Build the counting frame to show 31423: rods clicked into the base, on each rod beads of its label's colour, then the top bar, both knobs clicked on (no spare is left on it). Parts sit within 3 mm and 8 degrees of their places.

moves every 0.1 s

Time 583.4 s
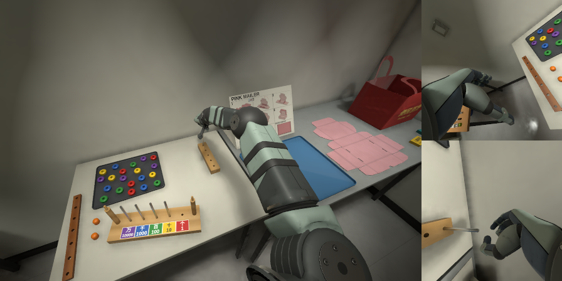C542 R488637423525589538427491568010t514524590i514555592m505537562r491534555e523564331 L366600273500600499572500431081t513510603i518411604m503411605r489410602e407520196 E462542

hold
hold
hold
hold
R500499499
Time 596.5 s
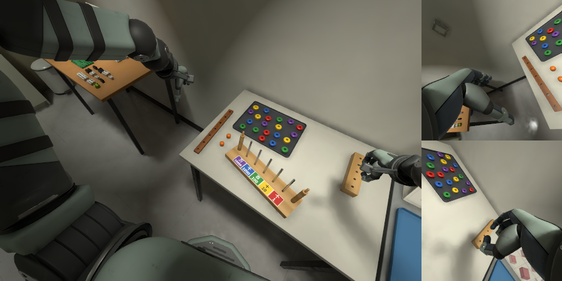C555 R608612299500600500548500588009t515524591i515555591m505537562r491534555e612530218 L473594366500600500478500402081t513510603i518411604m503411605r489410602e429515292 E521554

B500500498
R499499499 B500503492
B500509483
B500514473
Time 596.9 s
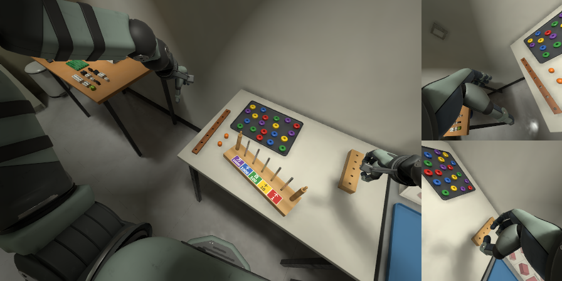C555 R608612299500600500548500588009t515524591i515555591m505537562r491534555e612530220 L473594366499600500478500402081t513510603i518411604m503411605r489410602e428515292 E521554

B500519464
B501523456
B501527447
B501530441
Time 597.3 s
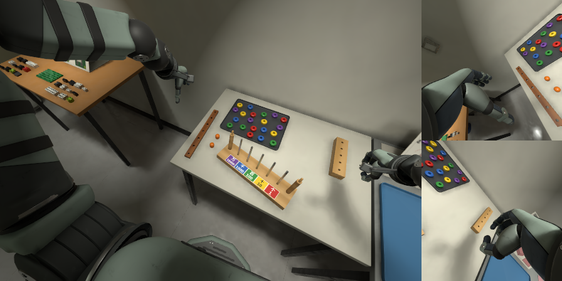C555 R608612299500600500548500588009t515524591i515555591m505537562r491534555e613530221 L473594366500600500478500402081t513510603i518411604m503411605r489410602e428515290 E521554

B501533435
B502536429
B502538425
B502540422
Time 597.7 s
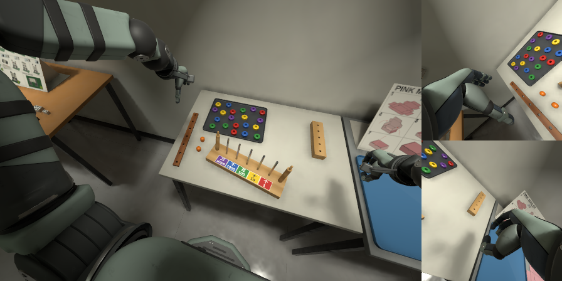C555 R608612299500600500548500588009t515524591i515555591m505537562r491534555e614530221 L473594366500600500478500402081t513510603i518411604m503411605r489410602e428515290 E521554

L499500500 B503542419
B503542417
B503542418
B502542419
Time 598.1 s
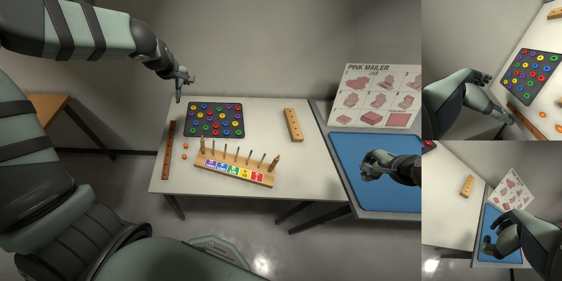C555 R608612299500600500548500588009t515524591i515555591m505537562r491534555e614530221 L473594367500600500478500402081t513510603i518411604m503411605r489410602e429515290 E521554

B502541420
B502539423
B502537428
B502534433
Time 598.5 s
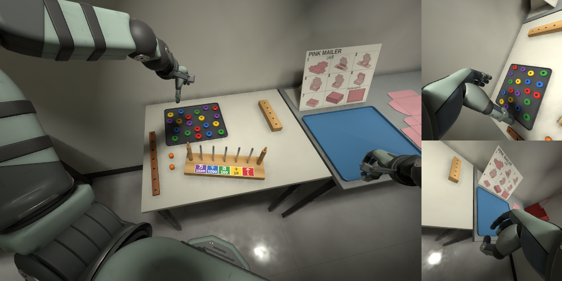C555 R608612299500600500548500588009t515524591i515555591m505537562r491534555e614530221 L474594367500600500478500402081t513510603i518411604m503411605r489410602e429515290 E521554

B502531438
B501527446
B500524453
B500520461
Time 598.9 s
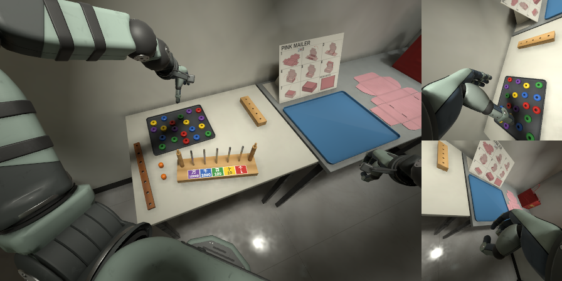C555 R608612299500600500548500588009t515524591i515555591m505537562r491534555e613530219 L474594366500600500478500402081t513510603i518411604m503411605r489410602e429515291 E521554

B500515470
B500511479
B500506489
hold
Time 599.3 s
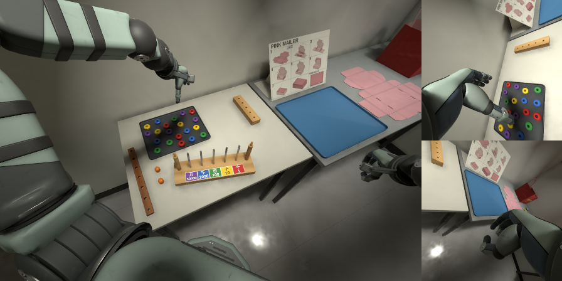C555 R608612299500600500548500588009t515524591i515555591m505537562r491534555e612530218 L474594366500600500478500402081t513510603i518411604m503411605r489410602e429515292 E521554

hold
hold
hold
hold
hold
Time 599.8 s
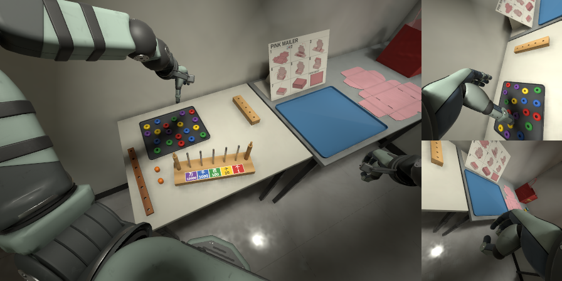C555 R608612299500600500548500588009t515524591i515555591m505537562r491534555e612530218 L473594366500600500478500402081t513510603i518411604m503411605r489410602e429515292 E521554

hold
Lr500506501
Li501500500m501500500r500528499
Li502500500r501552479
Lm502500500r502547457
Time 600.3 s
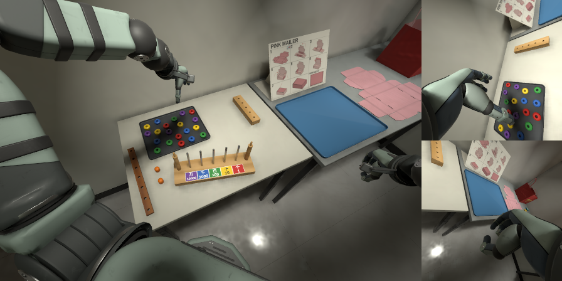C555 R608612299500600500548500588009t515524591i515555591m505537562r491534555e612530218 L473594366500600500478500402081t513510603i519411604m504411605r491442599e429515292 E521554

Lr500525460
hold
Lr501500493
Lr501500496
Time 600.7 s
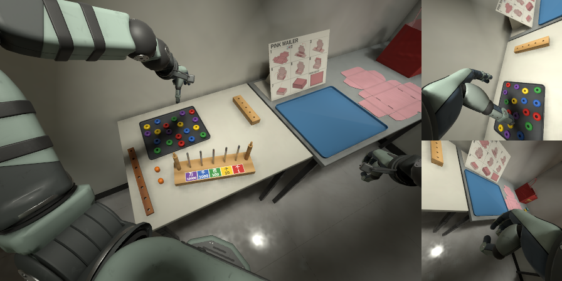C555 R608612299500600500548500588009t515524591i515555591m505537562r491534555e612530218 L473594366500600500478500402081t513511603i520411604m505411605r491467559e429515292 E521554

L496504500t500497501i500506501m500503500r500499497
L489513503500501500500t500494501i500509501m500507500
L482525507500502500500t500491501i500511501m500509500
L478537509500504500500t500490500i500510500m500510500
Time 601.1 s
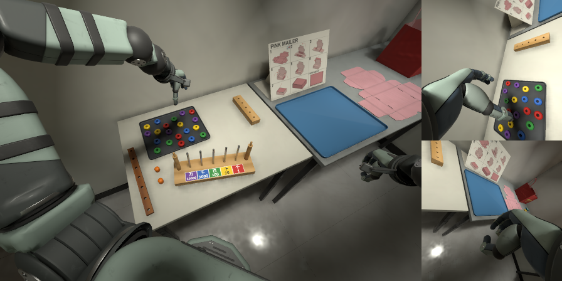C555 R608612299500600500548500588009t515524591i515555591m505537562r491534555e612530218 L469600368499600500477500403073t513504605i520420606m505417605r491466556e426518295 E521554

L477545510500505499500t500489500i500510500m500511500
L477548509500506499500t500489500i500510500m500511500
L477548508500507500500t500494500i500504500m500510500
L478547508501508500500t500495500i500504500m500505500
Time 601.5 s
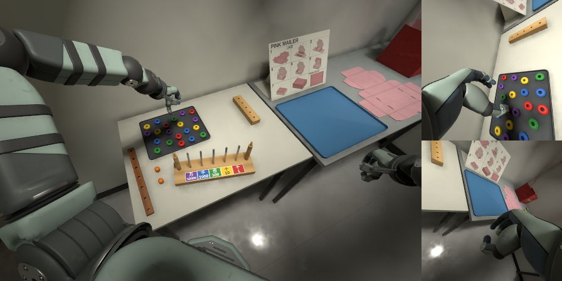C555 R608612299500600500548500588009t515524591i515555591m505537562r491534555e612530218 L460620372500600499468499405049t513492605i520432606m505430605r491466556e420529302 E521554

L479548508501507500500t500496500m500503500
L479549508500507499500t500497500r500500499
L481548508500506499500t500487499i500506499m500507499r500500498
L481549507500505500500t500499500i501500500m500501500r501500500
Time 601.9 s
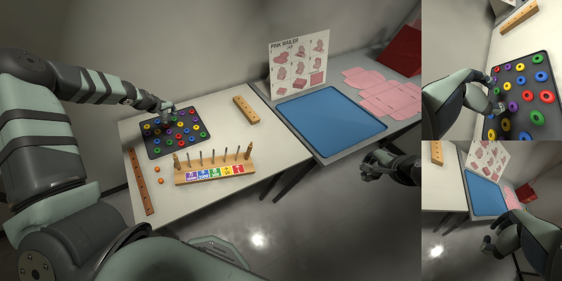C555 R608612299500600500548500588009t515524591i515555591m505537562r491534555e612530218 L451641376500600499458499409039t513486604i520435605m505435605r491466555e417543309 E521554

L484545506501504500500t500501500i500499500
L488538504r500500501e500533510
L493525502i500499500
L497511500
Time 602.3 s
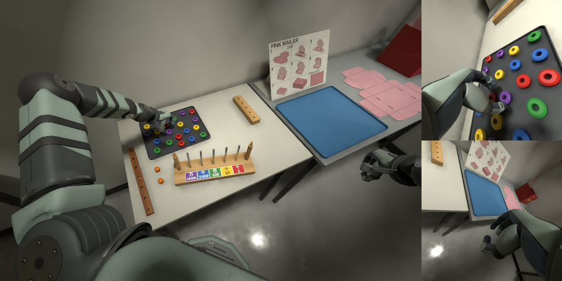C555 R608611299500600500548500588009t515524591i515555591m505537562r491534555e612530218 L445658378500600500455500411040t513487604i520434605m505434605r492466556e417556313 E521554

L500502499
hold
hold
hold
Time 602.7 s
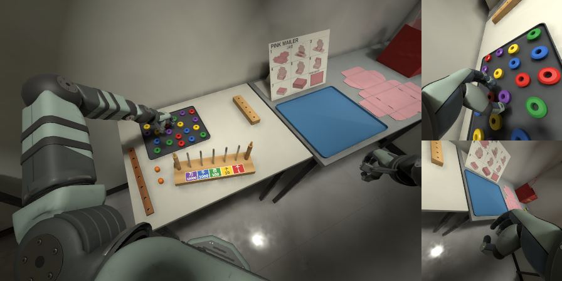C555 R608611299500600500548500588009t515524591i515555591m505537562r491534555e612530218 L445659378500600500455500411040t513487604i520434605m505434605r491466556e417557314 E521554

L499506499
L497514499
L498516499
L499514499500501500500t500498500i500502500m500502500
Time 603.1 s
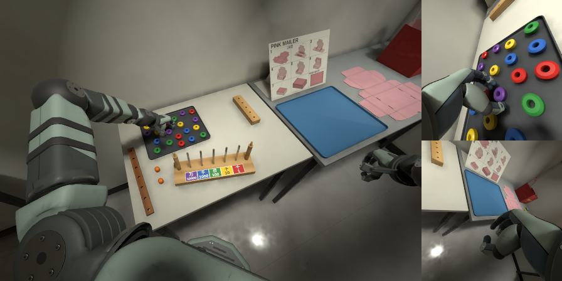C555 R608611299500600500548500588009t515524591i515555591m505537562r491534555e612530218 L445664378500600500455500411040t513487604i520434605m505434605r491466556e418560315 E521554

L500509499t500495500i500505500m500505500
L500505499t500495500i500505500m500505500
Lt500495500i500505500m500505500
Lt500496500i500505500m500505500
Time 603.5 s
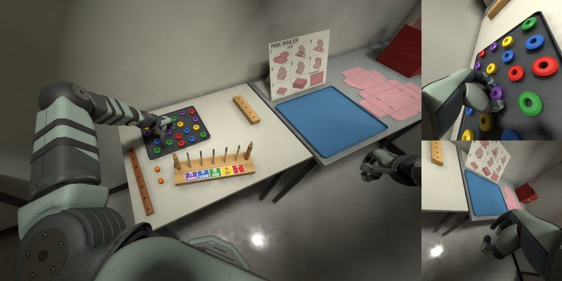C555 R608611299500600500548500588009t515524591i515555591m505537562r491534555e612530218 L444666378500600500454500411029t513482605i520440605m505440605r491466556e419563316 E521554

Lt500496500i500505500m500505500
Lt500501500i500503500m500501500
L500497499t500496499m500501499r500500499
L501488497t501491498i499503499m500503499r500500497
L504476492i499502499m500503499
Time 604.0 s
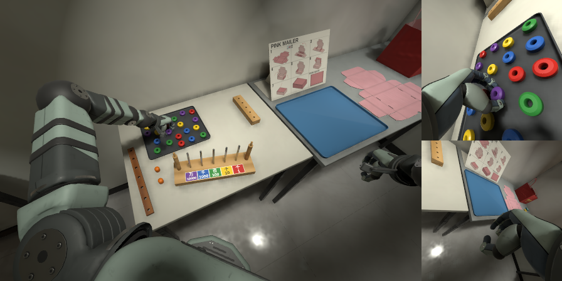C555 R608611299500600500548500588009t515524591i515555591m505537562r491534555e612530218 L445665378500600500454500411027t513481604i520442606m505442605r491466554e419561315 E521554

L511468481500503500500t501491499i499504499m500504499r500500498
L518465469500506500500t500492499r500500498
L521466462500509500500r500500498
L523467459500511500500r500500498e488472482
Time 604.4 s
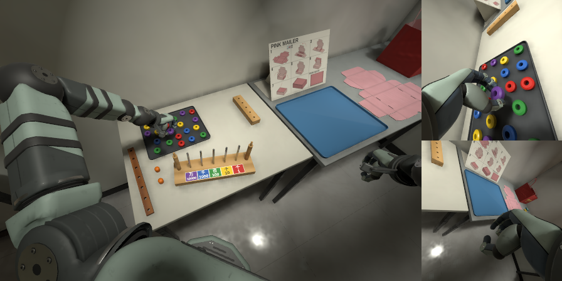C555 R608611299500600500548500588009t515524591i515555591m505537562r491534555e612530218 L452651367500600501447500415026t513481605i520442605m505442605r492466552e414547309 E521554

L524469459500512500500e490474482
L524471458499512500500r500500498e494475483
L525472457499512501500e498475484
L526472456499512501500
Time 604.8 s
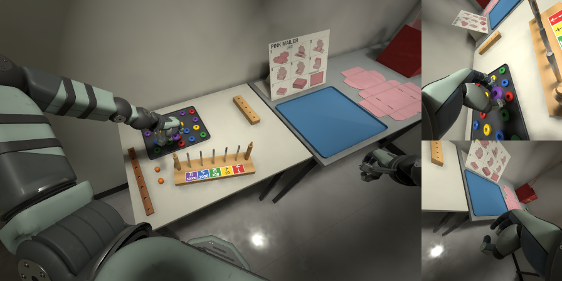C555 R608612299500600500548500588009t515524591i515555591m505537562r491534555e612530218 L463638349500600500433500425026t513481605i520442605m505442605r492466549e410537301 E521554

L526474455500511500500r500499499
L525477457500508500500
L521486463499505500500
L516494472r500499499
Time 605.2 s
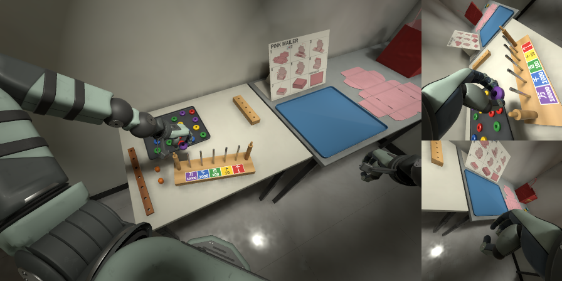C555 R608612299500600500548500588009t515524591i515555591m505537562r491534555e612530219 L474629332500600500425500434026t513481605i520442605m505442605r492465548e412528296 E521554

L509499485
L503499494
hold
hold
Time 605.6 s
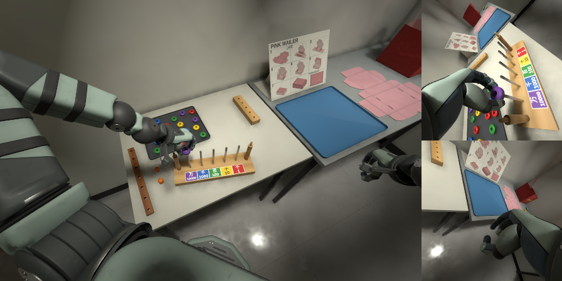C555 R608612299500600500548500588009t515524591i515555591m505537562r491534555e612530218 L476629328500600500424500435026t513481605i520442605m505442605r491464548e414527296 E521554

L500506501
L501513502
L501517501
L500519500t500494499i500503499m500503499
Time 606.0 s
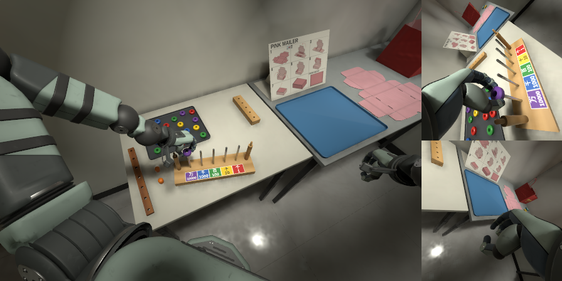C555 R608612299500600500548500588009t515524591i515555591m505537562r491534555e612530218 L476633329500600500424499435026t513481605i520442605m505442605r491464548e415530300 E521554

L500526499t500498500i500501500m500501500
L499533499t500501500i500499500m500499500
L499535499
L500531499501501499500t500501500i500499500m500499500
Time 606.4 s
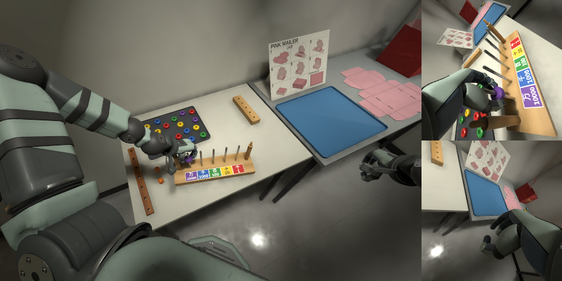C555 R608612299500600500548500588009t515524591i515555591m505537562r491534555e612530218 L476647329499600500424499435029t513482605i520441605m505441605r491464548e416541307 E521554

L500519499i500499500m500499500
Lt500503500i500497500m500497500
Lt500504500i500495500m500495500r500501502
Lr500501504
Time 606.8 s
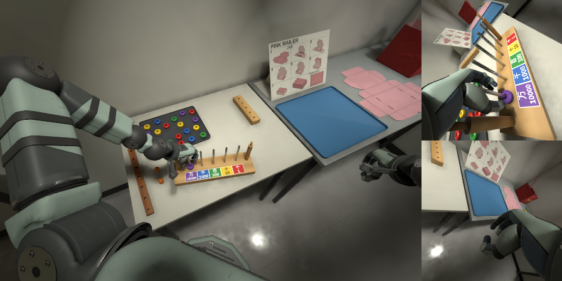C555 R608612299500600500548500588009t515524591i515555591m505537562r491534555e612530218 L476652329500600500424500435034t513485605i520438606m505438605r492464548e416545310 E521554

Lr500502505
L500497499r500501505
L499483499
L498468499r500500502e495474484
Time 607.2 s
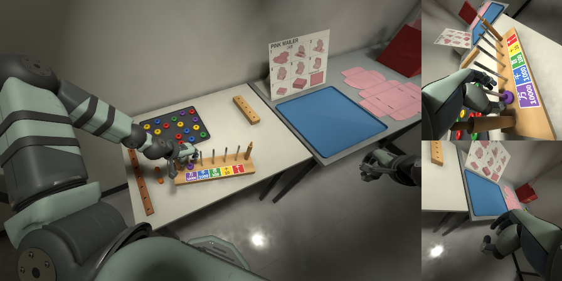C555 R608612299500600500548500588009t515524591i515555591m505537562r491534555e612530218 L476649328500600500424500435038t512486605i520435606m505435605r492466554e416543308 E521554

L498457499e493466476
L498456501500499501500r500500501e496466475
L499468514500496501500
L500484529499493500500
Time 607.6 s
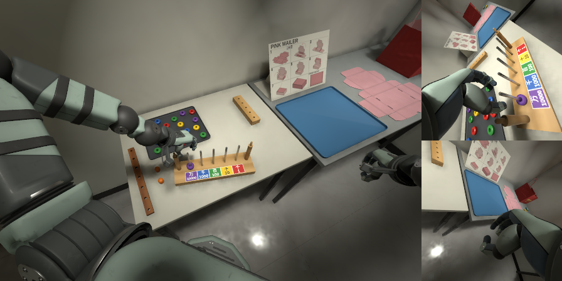C555 R608612299500600500548500588009t515524591i515555591m505537562r491534555e612530219 L476632331500600501425500433039t512486605i520435606m505435605r492466555e414530300 E521554

L501499541499488500500
L501508545500484500500
L501511542501482500500
L501511538501481500500
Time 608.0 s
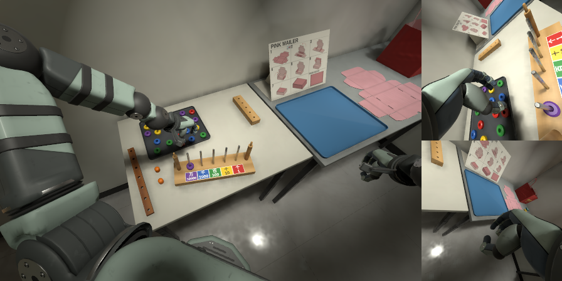C555 R608612299500600500548500588009t515524591i515555591m505537562r491534555e612530218 L476634349500600500441499419039t512486605i520435606m505435605r492466555e423531305 E521554

L501511534501481500500
L501512532501481500500
L500512532501481499500
L500513532500481499500
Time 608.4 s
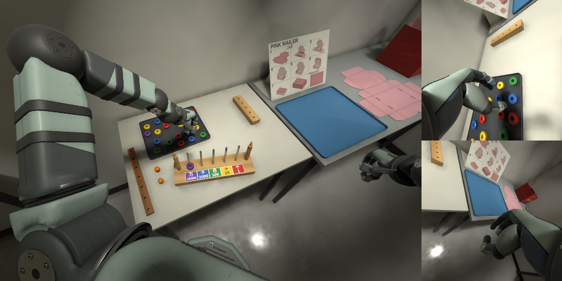C555 R608612299500600500548500588009t515524591i515555591m505537562r491534555e612530218 L476640364500600500467500406039t512486605i520435606m505435605r492466555e434536312 E521554

L500514532500481500500
L501514533501481500500
L501515535501481500500
L501518537500481500500
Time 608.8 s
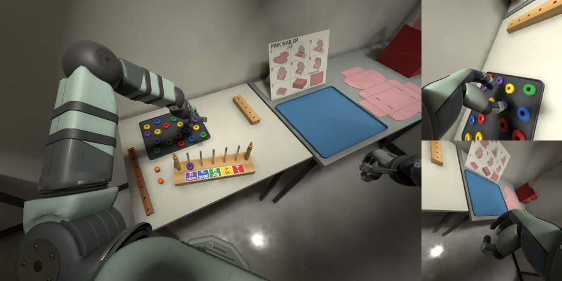C555 R608612299500600500548500588009t515524591i515555591m505537562r491534555e612530218 L476646379500600500495500400039t512486605i520435606m505435605r492466555e445545318 E521554

L501522540500482500500
L500524542501483500500
L500524535501489500500
L500521524
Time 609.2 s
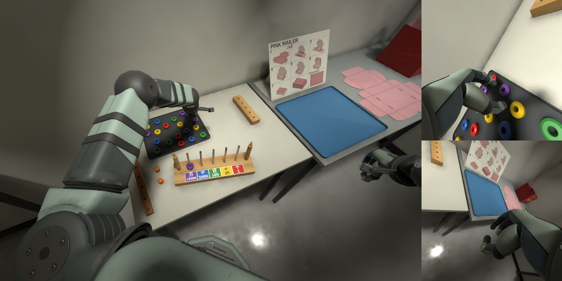C555 R608612299500600500548500588009t515524591i515555591m505537562r491534555e612530218 L476656396500600499518499402039t512486605i520435606m505435605r492466555e458563322 E521554

L499512512
hold
hold
hold
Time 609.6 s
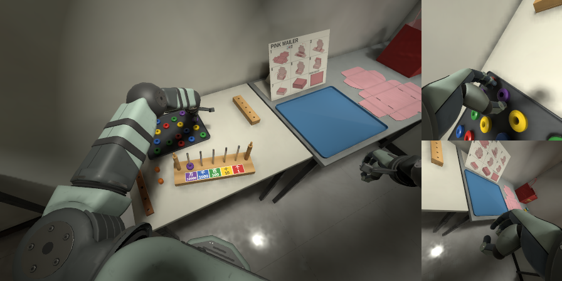C555 R608612299500600500548500588009t515524591i515555591m505537562r491534555e612530218 L476660399500600500518500402039t512486605i520435606m505435605r492466555e460568322 E521554

hold
hold
L499499500
L498499500
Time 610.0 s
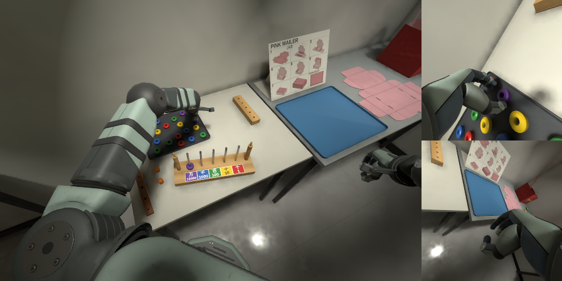C555 R608612299500600500548500588009t515524591i515555591m505537562r491534555e612530218 L476660399500600500518500402039t512486605i520435606m505435605r492466555e460568322 E521554

hold
hold
hold
L499511499
L499521499t500497500i500502500m500502500
